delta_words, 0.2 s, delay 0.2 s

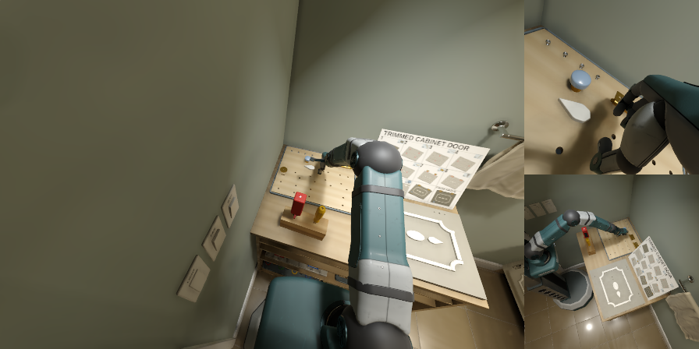R 303 784 671, -13 99 4, 35 1 94, 23, tips 16 21 106, 17 73 107, 6 44 74. Base. Camera 837, 0 78 62, 100 0 0

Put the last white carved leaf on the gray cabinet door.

R left 33 down 3 away 27 ccw 2 open 1t500500500i500500500m500500500
